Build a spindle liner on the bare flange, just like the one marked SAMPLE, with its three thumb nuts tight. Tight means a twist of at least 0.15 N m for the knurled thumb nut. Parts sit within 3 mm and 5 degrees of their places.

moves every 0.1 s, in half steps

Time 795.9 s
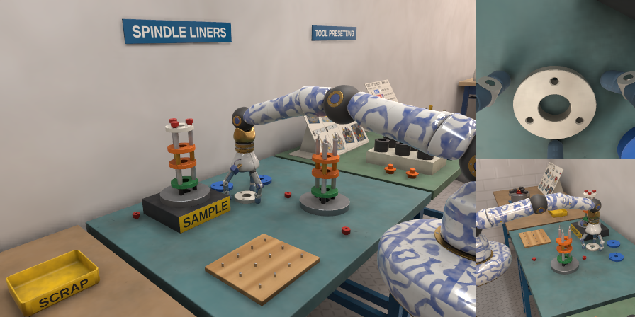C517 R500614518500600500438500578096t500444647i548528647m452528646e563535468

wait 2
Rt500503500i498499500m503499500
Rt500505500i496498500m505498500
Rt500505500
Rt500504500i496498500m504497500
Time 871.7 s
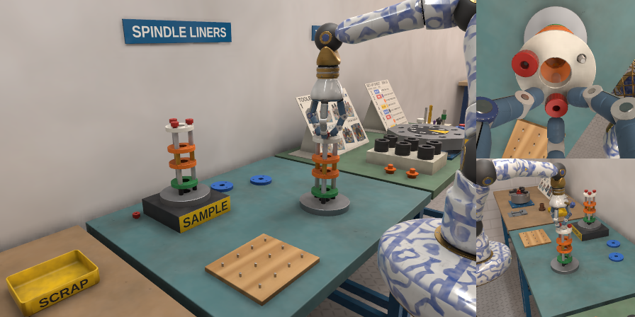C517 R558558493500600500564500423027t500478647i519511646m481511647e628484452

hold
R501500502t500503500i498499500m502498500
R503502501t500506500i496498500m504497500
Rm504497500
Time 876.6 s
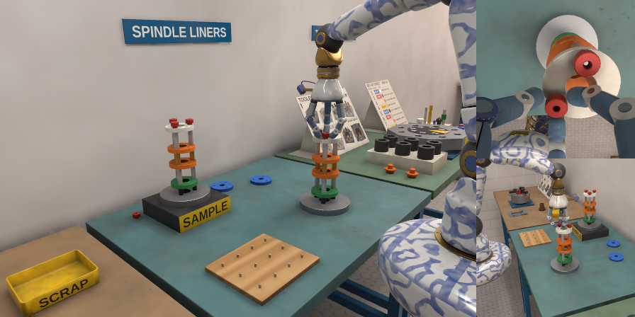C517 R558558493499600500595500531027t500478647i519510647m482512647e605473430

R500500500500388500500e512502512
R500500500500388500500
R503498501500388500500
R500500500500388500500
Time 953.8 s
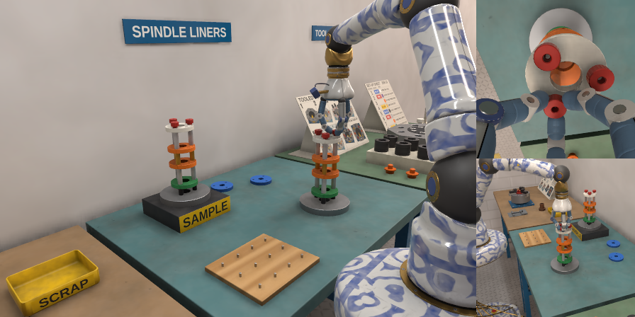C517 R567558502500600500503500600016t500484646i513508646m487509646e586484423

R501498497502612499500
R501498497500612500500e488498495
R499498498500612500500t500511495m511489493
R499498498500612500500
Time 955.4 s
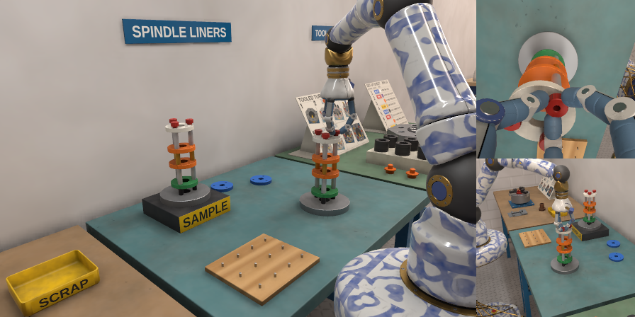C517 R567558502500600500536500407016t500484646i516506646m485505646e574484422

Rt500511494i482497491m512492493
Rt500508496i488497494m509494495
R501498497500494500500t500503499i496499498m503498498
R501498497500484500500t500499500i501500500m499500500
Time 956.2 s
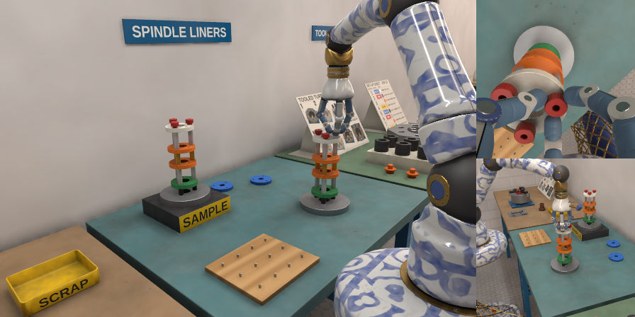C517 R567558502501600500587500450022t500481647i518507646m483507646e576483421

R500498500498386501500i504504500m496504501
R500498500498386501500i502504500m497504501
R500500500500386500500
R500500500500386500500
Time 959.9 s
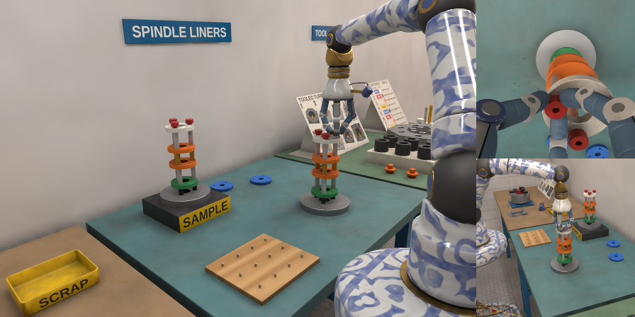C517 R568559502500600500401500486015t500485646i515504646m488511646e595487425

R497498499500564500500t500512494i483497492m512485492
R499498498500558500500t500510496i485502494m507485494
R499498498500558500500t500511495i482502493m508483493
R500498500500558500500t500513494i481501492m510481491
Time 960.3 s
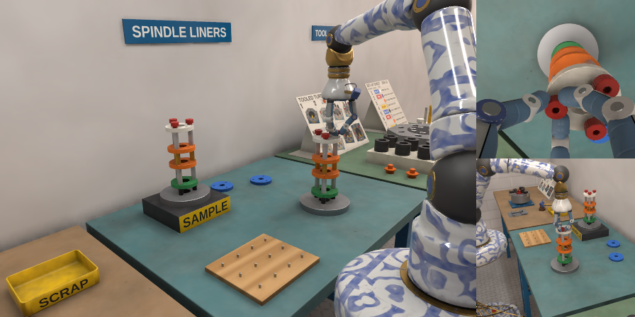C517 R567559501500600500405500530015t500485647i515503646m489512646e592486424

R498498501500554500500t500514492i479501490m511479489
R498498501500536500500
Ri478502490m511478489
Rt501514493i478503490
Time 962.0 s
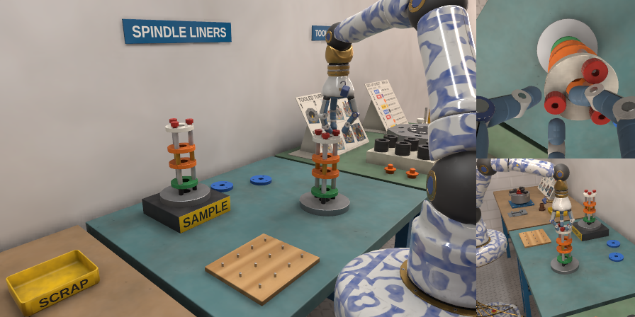C517 R567556502500600500416500554032t500476647i521512647m480513647e590485424

R489476504
R476482507
R459492513
R449500516
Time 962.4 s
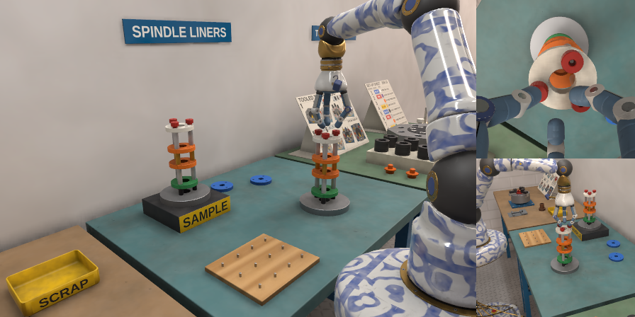C517 R561553503500600500416500554032t500476647i521512647m479512647e588486426

R456506516e485520525
R469510511e492514518
R484514505
R494518501
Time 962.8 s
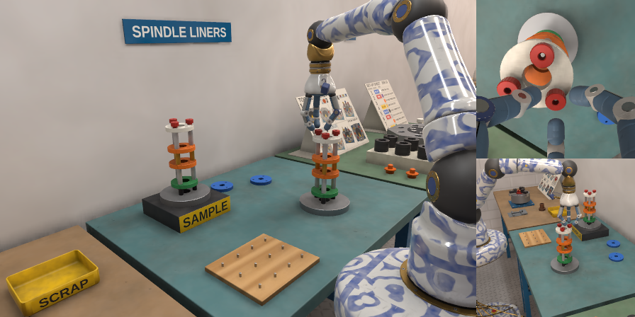C517 R555556505500600500416500554032t500476647i521512647m479512647e586490430

R500520500
R503516501
R500508500
R500504500
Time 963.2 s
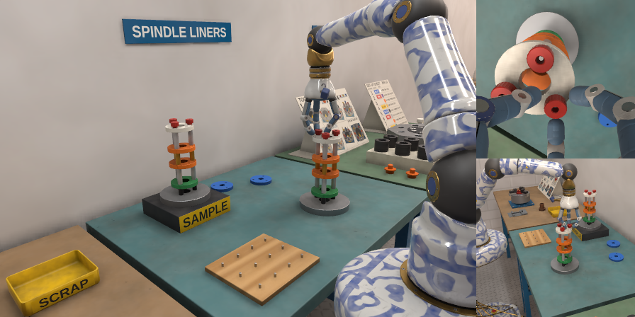C517 R555559505500600500416500554032t500476647i521512647m479512647e586490430

hold
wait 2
Rt500502500i499500500m501499500
Rt500505500i495498500m504497500
Rt500505500
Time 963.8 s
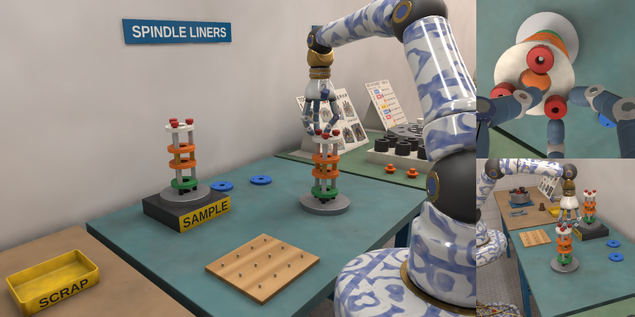C517 R555559506500600500416500554030t500478647i520511647m480512647e586490430

Rt500505500i495497500m505497500
Rt500505500i495497500m505497500
Rt500505500i495497500m505497500
Rt500503500i498498500m505497500
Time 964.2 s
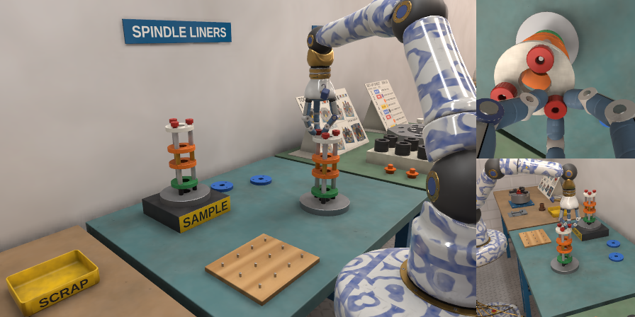C517 R555559505500600500416500554018t500483647i515509648m485509648e586490430

Rt500504498i494496497m506497497
R500500500t500509495i488493492m512493492
Rt500515492i481489488m518490488
Ri482490489
Rt500513493i483491490
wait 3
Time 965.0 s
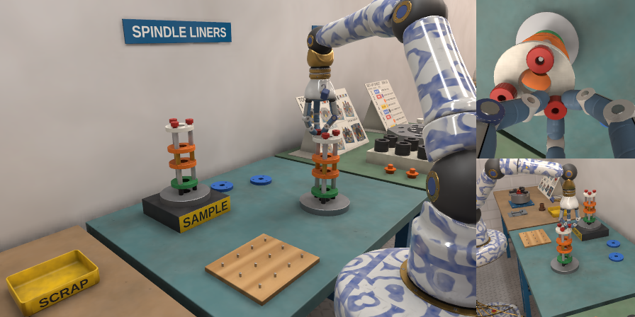C517 R555559505500600500416500554015t500485646i513507646m486508646e586490430

R500498500500524500500
R500498500500560500500
R500498500500582500500
R500498500500586500500i481494490m515488490
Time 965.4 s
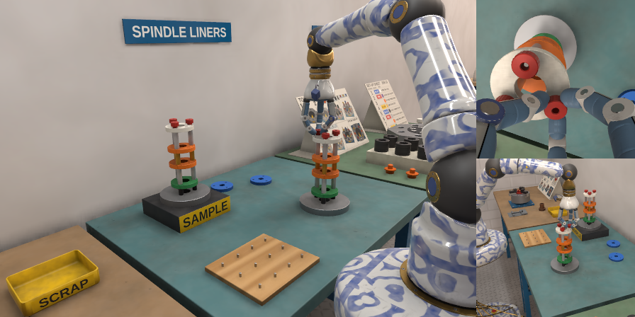C517 R555559506500600500440500580015t500485646i515505646m488510646e584489430

R500498500502578499500
R500498500502566499500i480496490m514486490
R500498500500560500500
R500498500500558500500i479497490m513485490
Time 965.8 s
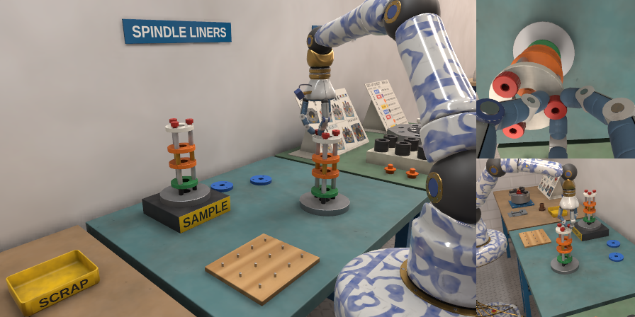C517 R555559506500600500486500599015t500485646i515505646m488510646e581489429

R500498500500558500500
R502498499500558500500
R502498499500542500500m513483490
hold
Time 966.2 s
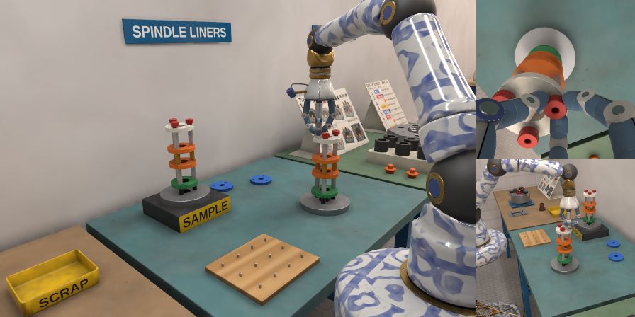C517 R555559506500600500524500597015t500484646i513508646m489510646e579488428

R499496498i482493490m511483490
hold
Rt500512494i484494491m512487491
Rt500505498i492497497m505493497
Rt500499500i500501500m499500500
Ri501501500m499500500
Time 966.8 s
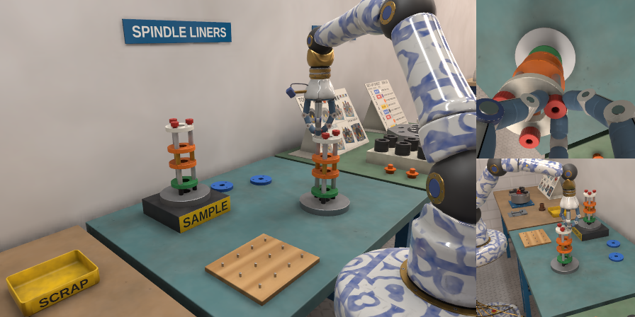C517 R555559506500600500525500597017t500483646i513509647m488511646e579488428

Rt500498500i501501500m499500500
Rt500498499i502501499m499500499
R500498500t500496499i503502499m497501499
Rt500495500i505502499m493501499
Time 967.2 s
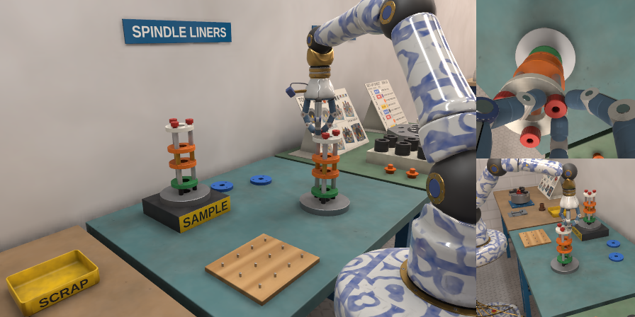C517 R555558506500600500525500597023t500480646i516511646m485513646e579488428

Ri505502500m492500500
Rt500497501i504501501m495500501
R502490499m498499501
R502478499
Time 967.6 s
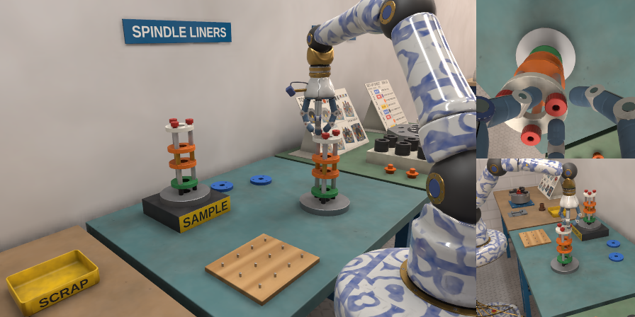C517 R555557505500600500525500597032t500476646i521512647m479513647e579488428

R502474492
R503478485e510488485
R506486466
R510494450
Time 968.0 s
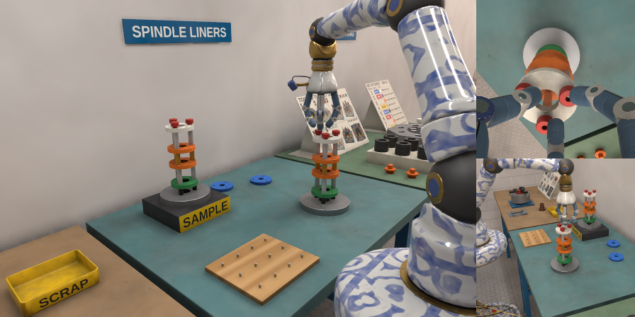C517 R556553501500600500525500597032t500476647i521512647m479512647e581485424

R509502448
R509506460
R506512478
R501516490
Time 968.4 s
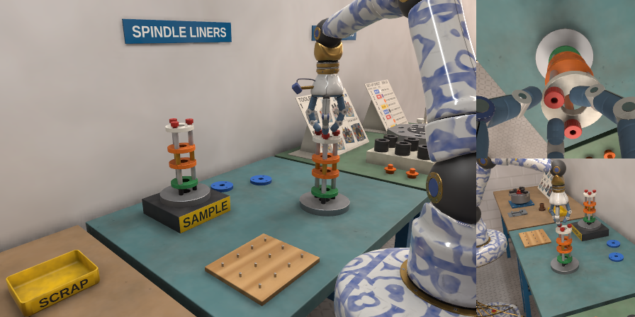C517 R558555493500600500525500597032t500476647i521512647m479512647e582480417

R500520496
R500520500
R500514500
hold
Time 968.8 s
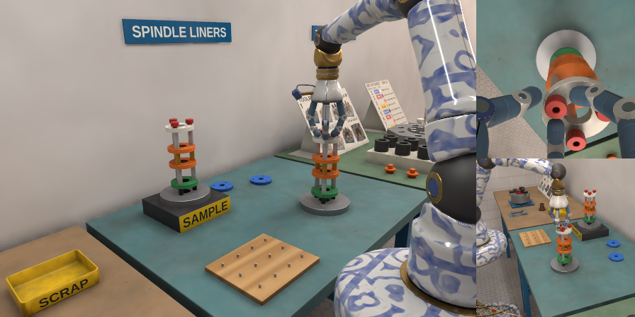C517 R558559493500600500525500597032t500476647i521512647m479512647e582480417

hold
Rt500501500i499499500m501499500
Rt500505500i495497500m505497500
hold
Rt500505500i495497500m505497500
Rt500505500i495497500m505497500
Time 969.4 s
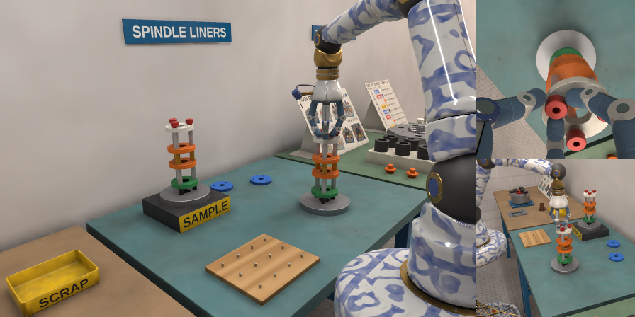C517 R558559493500600500525500597022t500481647i516509647m484509647e582480417

Rt500505500i495497500m505497500
Rt500505500i499500499m500500499
Rt500502499i496498498m504498498
Rt500507496i489494494m511494494
Rt500511493i483490490m518489490
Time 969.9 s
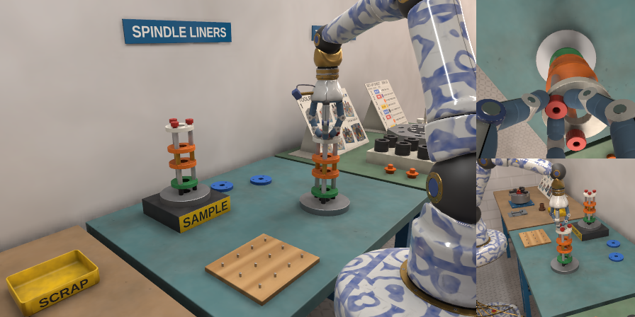C517 R558559493500600500525500597017t500485646i514508647m485509647e582480417

Rt500513493i481489488m520488488
Ri481489489m519489489
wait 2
R502498499500502500500
R502498499500526500500
R500498500500558500500
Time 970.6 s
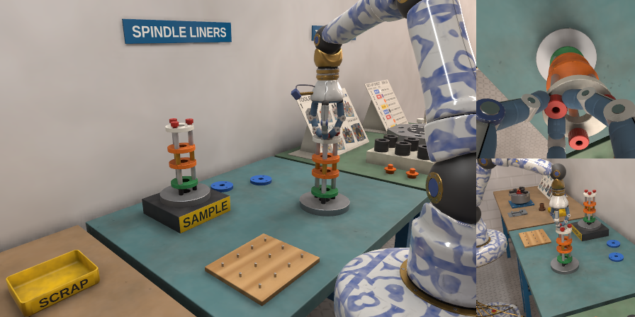C517 R558559493500600500537500593016t500485646i514507647m487509646e582480417

R500498500500580500500
R500498500502586499500i481492489m516487489
R500498500502578499500i480493489m515486490
R498498501500568500500
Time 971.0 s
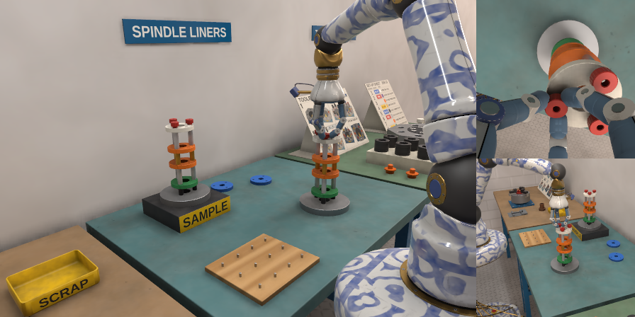C517 R558559493500600500582499558016t500485646i515506647m488510646e579480416

R498498501500560500500i479494489m514485490
R498498501500558500500
R500498500500558500500
R500500500502558499500i478495489m513484489
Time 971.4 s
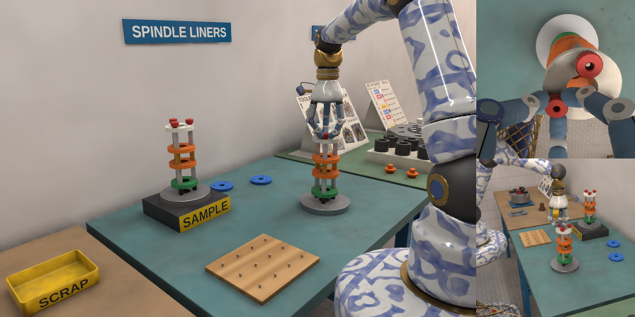C517 R558559493500600500598500519016t500485646i516505647m488509646e577480416

R500500500502542499500e502500499
hold
Ri477497489m514486490
hold
hold
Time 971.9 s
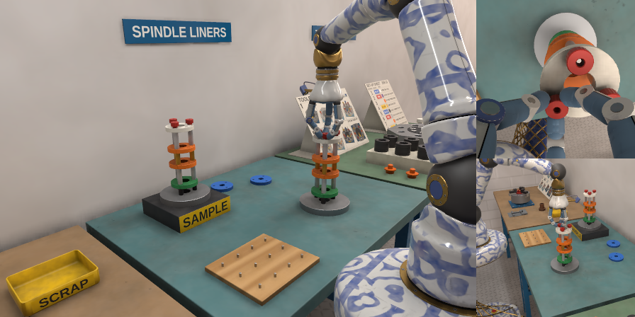C517 R558559493501600500600499506015t500485646i515505646m487508646e577480416

R502498499500514500500i477499489
R502498499500534500500
R502498499500544500500
R502498499500546500500
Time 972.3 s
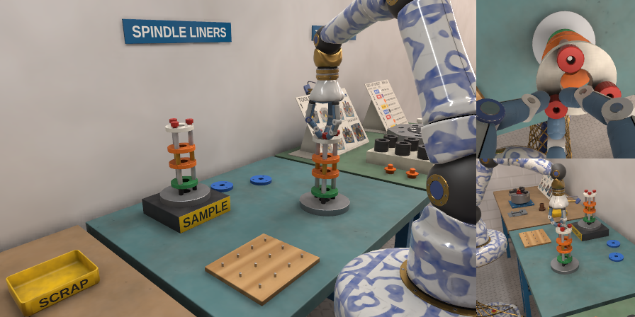C517 R558559493500600500599500487015t500485646i515504646m487509646e577480416

R501500497500536500500i477501490m514484490
hold
Rt501513493i477503489m513481489
hold
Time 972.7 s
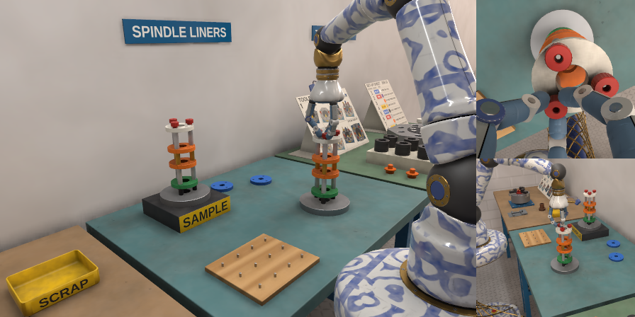C517 R558559493500600500596500472015t500485646i515503646m487510646e576480415

Rt501512494i479500490m514485490
R501498497t500505498i490501497m506493497
Rt500499500i500500501m500500501
R501496497t500499500i501501500m499500500
Rt500498500i501502500m498500500
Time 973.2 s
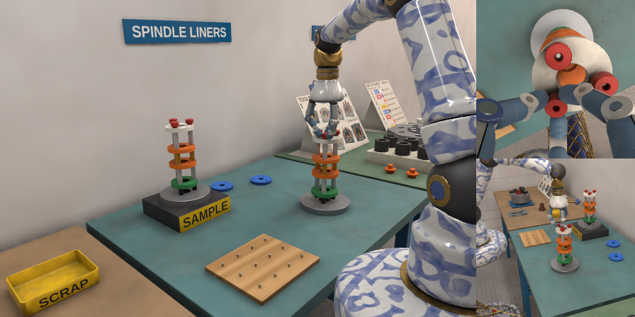C517 R558558493500600500596500472019t500483646i517503647m487511647e576480415

Rt500498499i501502499m498500499
R500500500t500497499i502503499m496502499
Rt500494500i504507499m494502499
Ri504508500m494501500
Ri502506501
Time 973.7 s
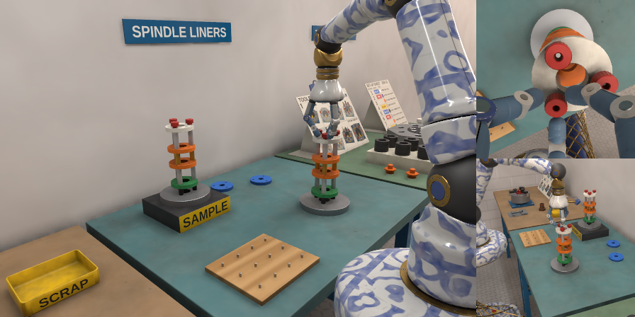C517 R558558493500600500596500472029t500477646i521509646m481512646e576480415

R500498500
R500488500
R500474500
R501462497
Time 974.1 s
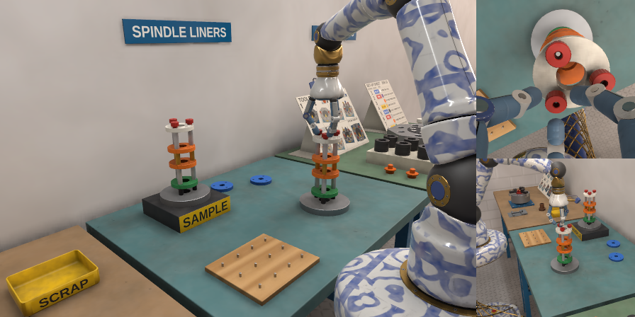C517 R558556493500600500596500472032t500476646i521512647m480512646e576480415

R501454497
R510444489
R521438481
R540448461
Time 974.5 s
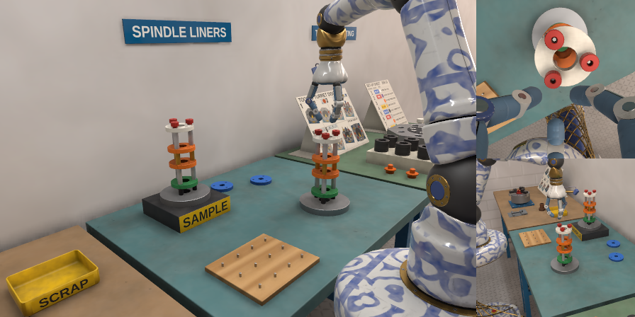C517 R560545491500600501596500472032t500476646i521512647m479512646e577478411

R555466443
R563482433
R562490436
R550496450
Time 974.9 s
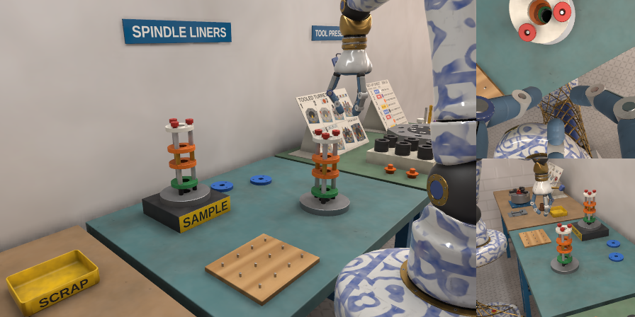C517 R572540479500600501596500472032t500476646i521512647m479512646e581472397

R536498463
R520498479
hold
hold
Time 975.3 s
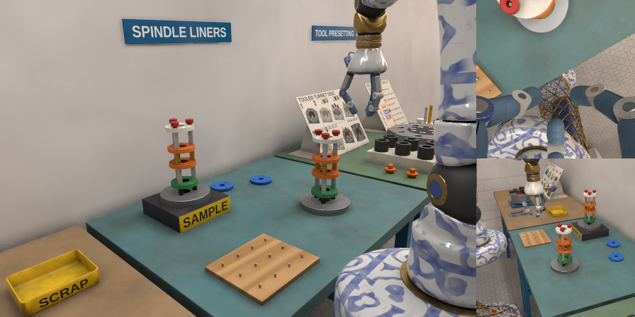C517 R577539473500600501596500472032t500476646i521512647m479512646e583470392

hold
hold
hold
hold
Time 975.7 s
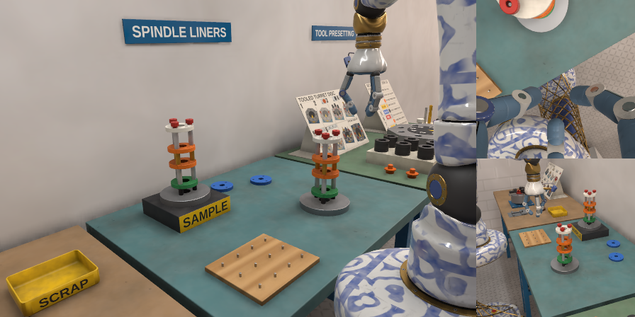C517 R577539473501600500596500472032t500476646i521512647m479512646e582470393

hold
hold
hold
hold
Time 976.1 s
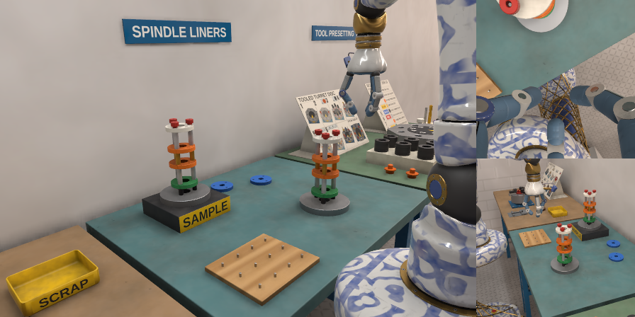C517 R577539474501600500596500472032t500476646i521512647m479512646e582470393

done
